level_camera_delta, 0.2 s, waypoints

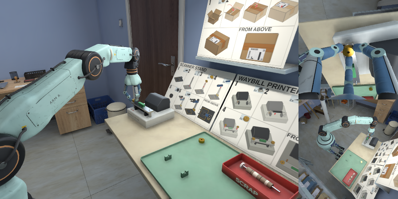R -104 382 964, 0 100 0, 99 0 -11, 25, tips 0 -21 147, 17 10 147, -17 12 146. Base. Camera 488, -2 37 93, 100 5 0

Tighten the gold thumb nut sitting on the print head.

R500494500500500500510t500496500i505503499m496501500 B500500500
